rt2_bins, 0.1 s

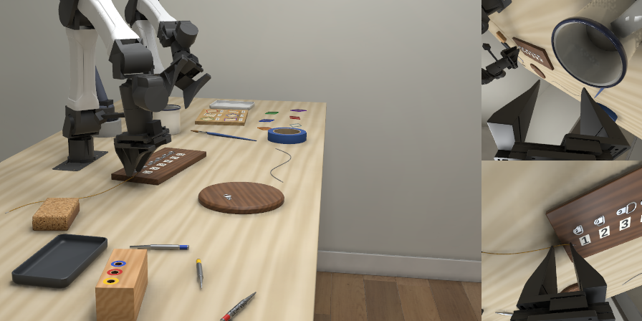R 254 -458 33, 14 7 -99, 34 93 11, 29. L 215 37 109, 33 -73 -60, 52 67 -52, 75. Camera 753 -1812 432, -18 95 -26, 98 19 1

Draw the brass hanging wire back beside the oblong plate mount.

0 128 128 127 128 128 128 156 128 128 128 128 128 128 0
